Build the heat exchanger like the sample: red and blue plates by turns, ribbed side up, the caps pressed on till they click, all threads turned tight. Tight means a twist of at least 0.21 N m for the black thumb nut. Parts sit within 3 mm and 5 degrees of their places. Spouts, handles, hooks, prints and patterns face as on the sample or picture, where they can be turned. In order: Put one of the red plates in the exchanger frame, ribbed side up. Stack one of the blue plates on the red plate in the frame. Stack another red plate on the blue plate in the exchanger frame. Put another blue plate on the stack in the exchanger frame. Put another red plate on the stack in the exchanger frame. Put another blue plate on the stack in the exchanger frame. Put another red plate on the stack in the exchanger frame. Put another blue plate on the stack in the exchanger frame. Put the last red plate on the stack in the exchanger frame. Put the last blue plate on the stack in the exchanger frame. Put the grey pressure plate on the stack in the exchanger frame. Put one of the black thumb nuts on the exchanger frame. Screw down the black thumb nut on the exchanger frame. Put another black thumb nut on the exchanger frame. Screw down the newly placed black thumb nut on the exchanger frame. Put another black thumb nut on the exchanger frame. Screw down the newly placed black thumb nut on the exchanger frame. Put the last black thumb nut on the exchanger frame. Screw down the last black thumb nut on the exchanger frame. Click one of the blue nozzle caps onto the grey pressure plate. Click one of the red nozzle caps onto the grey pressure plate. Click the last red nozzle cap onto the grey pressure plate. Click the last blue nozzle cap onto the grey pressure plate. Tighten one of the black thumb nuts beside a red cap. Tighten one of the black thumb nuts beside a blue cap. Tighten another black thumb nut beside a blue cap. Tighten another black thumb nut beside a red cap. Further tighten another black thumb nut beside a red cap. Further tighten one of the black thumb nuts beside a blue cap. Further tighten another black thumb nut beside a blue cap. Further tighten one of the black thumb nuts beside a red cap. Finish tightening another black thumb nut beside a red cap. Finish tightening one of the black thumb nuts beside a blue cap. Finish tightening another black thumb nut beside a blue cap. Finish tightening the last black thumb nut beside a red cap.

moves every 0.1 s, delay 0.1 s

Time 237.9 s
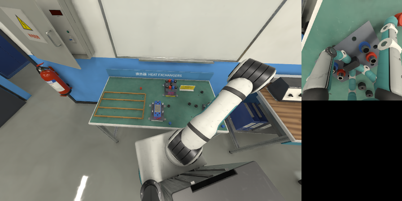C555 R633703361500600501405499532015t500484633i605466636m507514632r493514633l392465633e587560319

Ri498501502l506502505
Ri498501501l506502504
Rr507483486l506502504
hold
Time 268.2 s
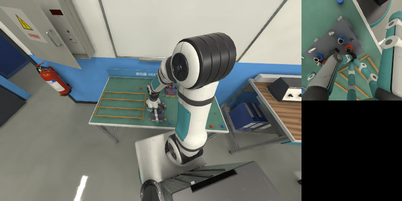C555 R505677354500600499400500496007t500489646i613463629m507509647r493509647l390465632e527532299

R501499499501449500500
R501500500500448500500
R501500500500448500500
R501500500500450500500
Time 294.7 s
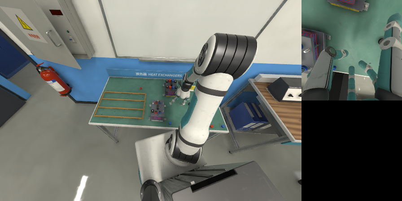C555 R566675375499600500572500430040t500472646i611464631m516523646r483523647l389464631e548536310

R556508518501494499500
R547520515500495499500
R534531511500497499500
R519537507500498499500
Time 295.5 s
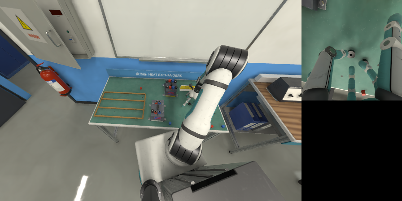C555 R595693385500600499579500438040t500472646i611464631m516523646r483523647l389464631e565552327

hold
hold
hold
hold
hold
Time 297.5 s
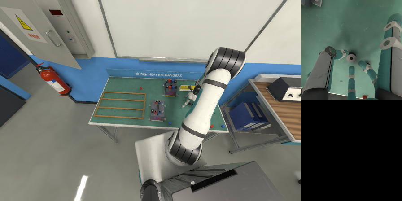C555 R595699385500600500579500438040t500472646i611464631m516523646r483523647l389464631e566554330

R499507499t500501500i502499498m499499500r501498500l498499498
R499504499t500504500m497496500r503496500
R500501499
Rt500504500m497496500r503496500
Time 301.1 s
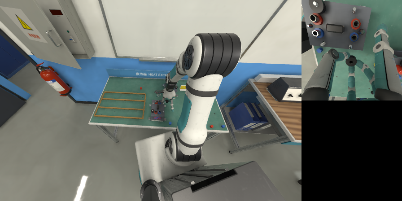C555 R533675374500600500575499566023t500479646i595469643m511515646r488515646l402468642e537534308

R487503497500491501500
R496504498
hold
hold
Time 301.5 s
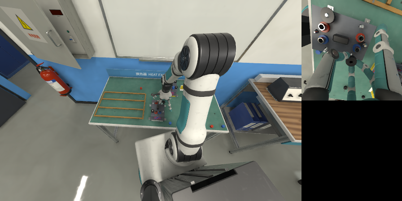C555 R528676372500600500566500575023t500479646i595469643m511515646r488515646l402468642e534534308

R501499500500500500500
hold
Rt500513493m496492496r505490495
hold
hold
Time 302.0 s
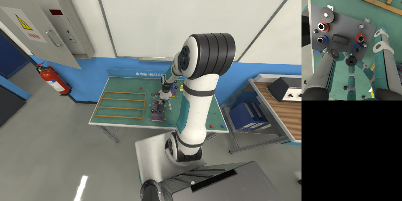C555 R528676373500600500566500575023t500479646i595469643m511515646r488515646l402468642e534535308

R502499499
hold
hold
hold
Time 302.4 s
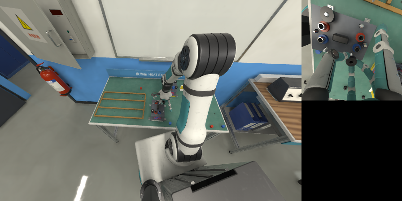C555 R528676373500600500566500575023t500479646i595469643m511515646r488515647l402468642e534535308

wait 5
R500500499
hold
R500500499
R500501499
hold
R501502499
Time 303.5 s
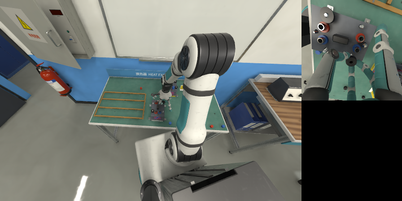C555 R527677373500600500566500575023t500479646i595469643m511515646r488515647l402468642e534535309

R501502499
R501502499
R501503499
R501505499
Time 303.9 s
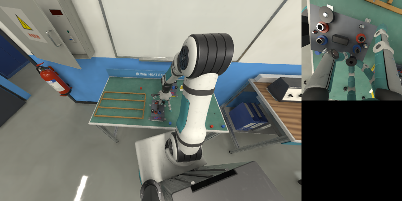C555 R527678373500600500566500575023t500479646i595469643m511515646r488515647l402468642e534535309

R500506499
R500505499
R501504499
R501503498
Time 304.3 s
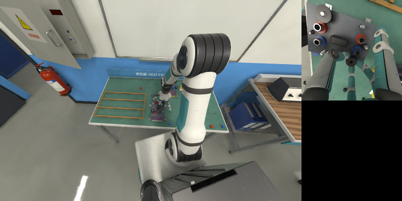C555 R527680373500600500566500575023t500480646i595469643m511515646r488516647l402468642e534536311

R501502499
hold
hold
Rt500510495i504499497m496493496r504491495
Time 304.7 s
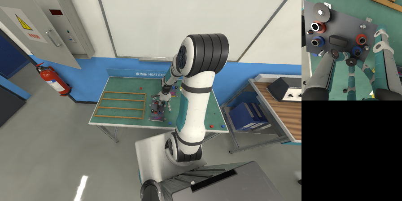C555 R528681373500600500566500575023t500480646i595469643m511516646r488516647l402468642e534536312

Rt500504498i502500499m499497498r502497498l499500500
Rt500499500i501500500m500501500r500501500
hold
Rt500499500m501500500r499500500
Rt500499500m501500500r499500500l501500501
Rt500497500i503499498m502503500r497503500l498499499
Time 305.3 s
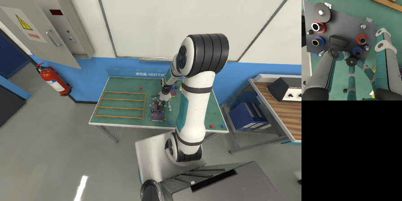C555 R528681373500600500566500575027t500478646i595469643m512517647r488517647l402468641e534536312

Rt500496500m503504500r496504500
R500499499t500498500r497503500l498499499
Ri508497494l494498495
Ri509497493l494498496
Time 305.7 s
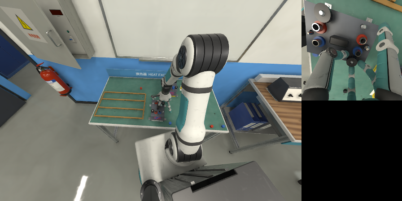C555 R527681372500600500566500575035t500475646i598468641m515521647r484521647l401467640e533536312

R501498499t500499501i509497493l492498494
R501497499i509497493l491497492
R502491499i507498494
R502485500
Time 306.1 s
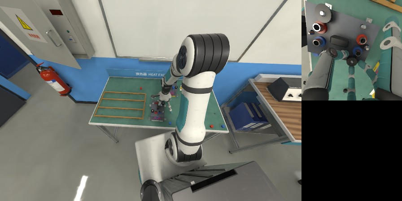C555 R528680372500600500566500575036t500474647i609464632m515521647r484521647l391465633e534536312

R502486499i502499497l497499498
R501492499500498500500i503499497l495499496
R500497499500480500500l496499496
R500499500500460500500t500501500i503499497m500499500r501499500l497499497
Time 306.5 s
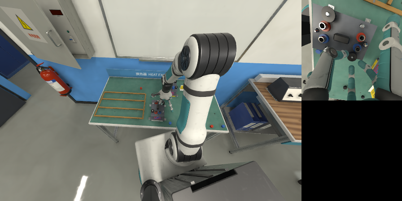C555 R528676373500600500563500578036t500474647i610464632m515521647r484521647l389464631e534534308

R501500500500451500500t500505500m498497500r503497500
R501500499500449500500t500508500m496494500r505494500
R501499499500448500500t500510500m494492500r506492500
R501499499500448500500m493490500r507491500
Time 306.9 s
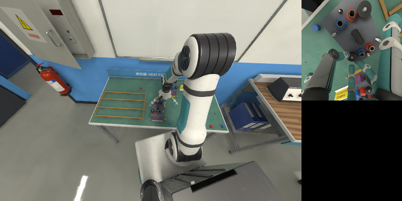C555 R528676372500600500495500600027t500480647i610464632m513518647r487517647l387463629e534534308

R501499499500448500500t500506499m496495499r504495499
R501499499500448500500t500505499m496495499r503496499
R500499499500449500500t500505498i502499498m498497498r502496498l501500501
R500499500500449500500t500501500i503499497m499498500r501498500l500501500
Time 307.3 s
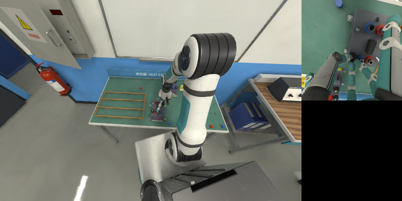C555 R528676372500600500426500567010t500487646i610464632m508511647r492511647l387463629e534534308

R501500499500448500500t500502499m498498499r502498499l501500501
R501500499501448500500t500499501m500500501r501500500l499500500
R501499499501448500500t500500501i503499497m499500500
R501499499500448500500
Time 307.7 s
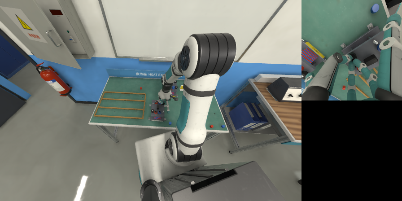C555 R528676372500600500400500496007t500489646i610464632m507509647r493509646l387463629e534534308

R501499499500449500500m499500500
R501499499500449500500i503499497
R501499499500448500500
R500499500500448500500
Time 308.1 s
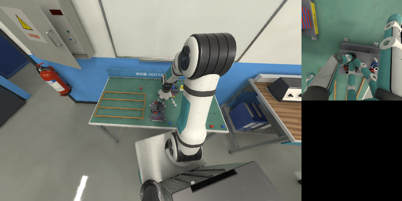C555 R528676372500600500431500427007t500489647i611464631m507509647r493509646l388464630e534534308

R500503500500460500500
R501510499500481500500
R501511499500507500500
R501507499500532500500
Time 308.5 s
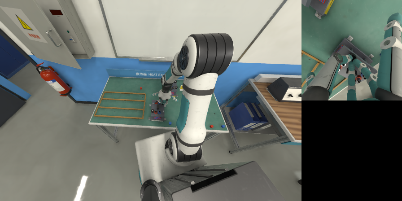C555 R528677373500600500470500405006t500489646i611464631m507509646r493509646l388464630e534535310

R501507499500547500500
R501507499500552500500t500499500
R501507499500553500500
R501507499500553500500r500501501
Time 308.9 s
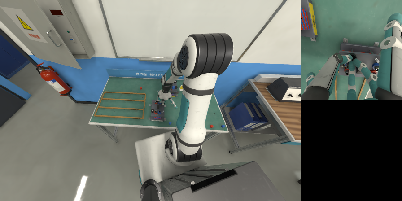C555 R528677373500600500417500444006t500489646i611464631m507509646r493509646l388464630e534535310

R501507499500553500500t500499501
R501507499500554500500m499501501
R502507499500554500500t500499501
R502507499500553500500m498502501
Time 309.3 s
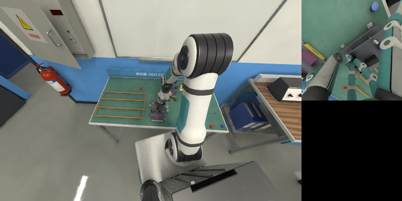C555 R528677373500600500402500519006t500489646i611464631m508509646r494509646l388464630e534535310

R502507500500553500500t500498501
R502507500500553500500
R502507500499553500500r499502501
R502507499499553500500
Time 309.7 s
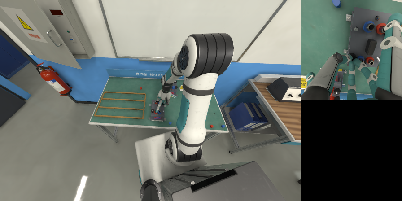C555 R528677373500600500443500582006t500489646i611464630m508508646r494509646l388464630e534535310

R502507499500553500500m497503501
R502507499500553500500
R502507499500553500500t500498502r499501501
R502507499500553500500
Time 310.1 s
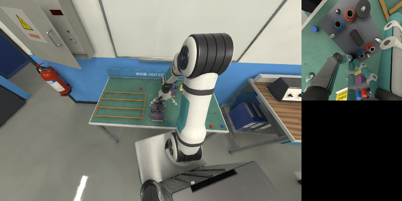C555 R528677373500600500517500599006t500489646i611464630m508508646r494509646l388464630e534535310

R502507499500553500500
R502507499499553500500m497504501
R502507499499553500500
R502507499500553500500t500497501
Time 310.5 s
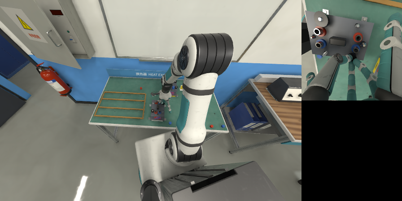C555 R527677373500600500581500559006t500489647i612464630m507509647r493509646l388464630e534535310

R502507499500553500500m497504501r500501500
R502507499500553500500
R502507499499553500500m497505501
R502507498499547500500t500497502
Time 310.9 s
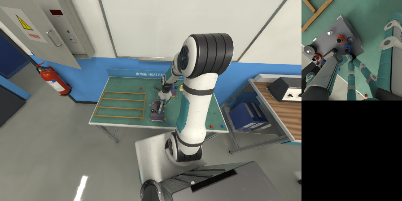C555 R528678373499600501599501485006t500489646i612464630m507508646r493508646l388464630e534535310

R501507498500528499500r501502501
Rm497505502
R502507498499502500500t500496502
hold
